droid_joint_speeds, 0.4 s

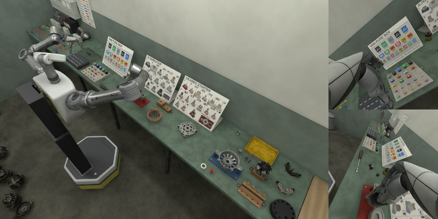R joints 114 81 -120 111 -42 37 134, 528 -197 230, -1 0 -100, 38 92 0, 1, tips 18 39 122, 20 63 122, 7 48 68, -11 46 60. L joints -10 85 43 138 87 -89 42, 432 457 306, 0 0 -100, -100 0 0, 104, tips 9 10 133, 25 -112 135, 6 -113 135, -11 -113 131. Torso joints 703. Base. Camera -165 -1180 1254, 49 43 -76, 68 -74 2

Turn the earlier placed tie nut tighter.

[0.00, 0.00, 0.00, 0.00, 0.00, 0.00, 0.00, 0.94, 0.000, -0.008, -0.001, 0.000, 0.015, 0.001, 0.000, 0.000, 0.000, 0.000, 0.000, 0.000, 0.00, 0.00, 0.01, 0.00, 0.00, 0.00, 0.00, 0.00, 0.000, 0.000, 0.000, 0.000, 0.000, 0.000, 0.000, 0.000, 0.000, 0.000, 0.000, 0.000, 0.000, 0.000, 0.000, 0.000]
